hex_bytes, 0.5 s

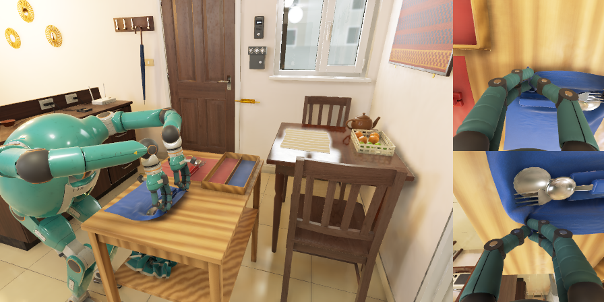R -239 548 765, 15 99 -5, 31 1 95, 0, tips 0 -5 145, 12 6 147, -12 6 146. L -186 547 912, 17 98 -5, -32 0 -95, 0, tips 0 11 145, 12 0 146, -12 -1 145. Base. Camera 1356, 0 39 92, 100 1 0

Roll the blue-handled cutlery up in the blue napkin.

9347F57308065FD802FFF8008008008008008008008008006C07F672E8109EB7F8FEF800800800800800800800800800800800800
